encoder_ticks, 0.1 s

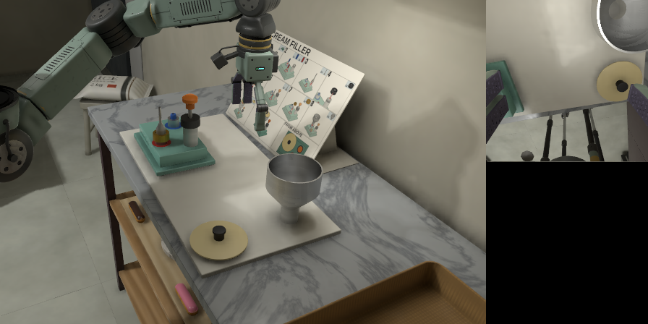R joints -18 118 76 82 63 106 133, 677 -244 227, -1 0 -100, -40 -91 0, 120. Torso joints 584. Camera 79 -909 664, 56 64 -53, 77 -64 5
1839,3387,2913,2977,2765,3260,3564,120,584

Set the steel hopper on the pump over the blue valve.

1945,3380,2959,2885,2797,3252,3566,120,584
